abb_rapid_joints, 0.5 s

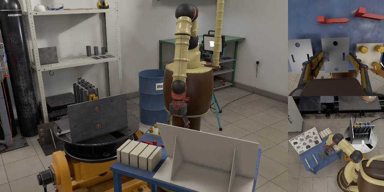R joints 1 31 45 85 1 19 11, 550 -11 703, 0 0 -100, -23 -97 0, 89. Torso joints 225. Base. Camera 1953 131 1439, -91 -22 -34, -23 97 -1
MoveAbsJ [1.5,31.1,45.1,84.8,0.8,18.9,10.9], vmax, fine, tool0;
g_MoveTo 89.1;
Set_torso [225.3];
Set_base [0.0,0.0,0.0];

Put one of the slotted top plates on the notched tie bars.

MoveAbsJ [1.5,27.5,44.4,87.1,1.0,20.8,10.7], vmax, fine, tool0;
g_MoveTo 79.6;
Set_base [0.0,-0.2,0.0];
